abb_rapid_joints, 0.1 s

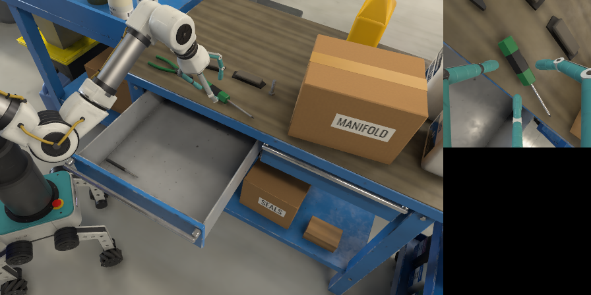R joints 33 12 -23 98 25 -95 62, 690 -132 232, 42 21 -88, 78 -58 23, 66, tips 0 -39 200, 34 19 200, -34 20 200. Torso joints 420. Base. Camera 413 -845 904, 26 56 -78, 93 -35 6
MoveAbsJ [33.2,11.9,-22.7,98.5,24.7,-95.2,62.2], vmax, fine, tool0;
g_MoveTo 65.7;
Set_thumb [0.0,-39.3,199.6];
Set_index [34.0,19.4,199.6];
Set_middle [-33.8,19.8,199.7];
Set_torso [419.6];
Set_base [0.0,0.0,0.0];

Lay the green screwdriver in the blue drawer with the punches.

MoveAbsJ [32.9,11.1,-23.8,94.0,23.6,-90.5,61.4], vmax, fine, tool0;
g_MoveTo 66.0;
Set_thumb [0.0,-39.5,199.7];
Set_index [34.3,19.5,199.6];
Set_middle [-34.1,19.9,199.8];
Set_base [-0.1,-0.1,0.0];
